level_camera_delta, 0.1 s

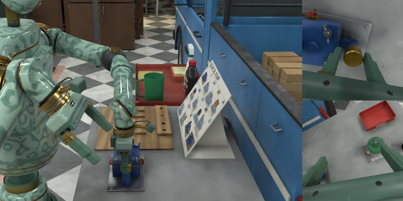R -109 418 718, 68 73 0, -12 12 -99, 110. L -76 690 1030, 2 100 1, -1 1 -100, 46. Base. Camera 763, 0 40 92, 100 -1 0

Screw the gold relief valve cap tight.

L499500499499441500500
